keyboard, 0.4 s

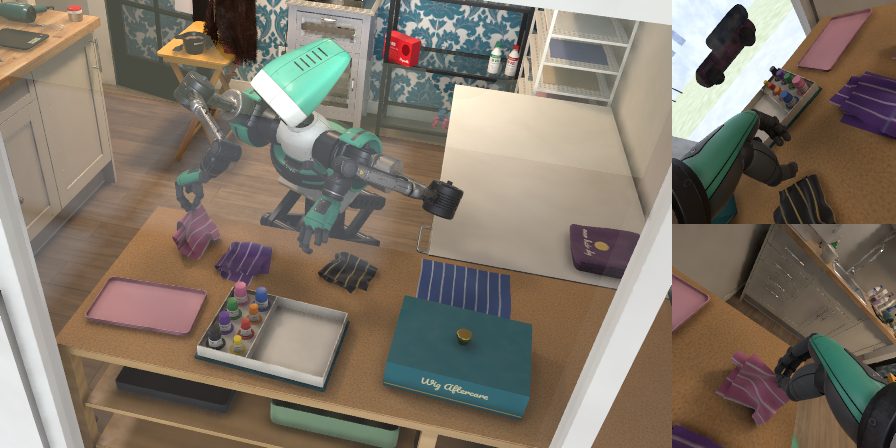R -333 1063 1498, 0 100 1, -97 0 26, 0, tips 16 42 122, 23 54 124, 6 52 124, -10 43 56, -22 41 51. L 11 1064 1362, 0 100 1, 55 -1 84, 34, tips 15 -23 125, 24 -71 125, 6 -71 125, -10 -40 66, -22 -39 59. Base. Camera 1993, 4 59 81, 100 -7 0

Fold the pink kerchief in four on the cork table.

R> a2 r23 s25 q13 j1
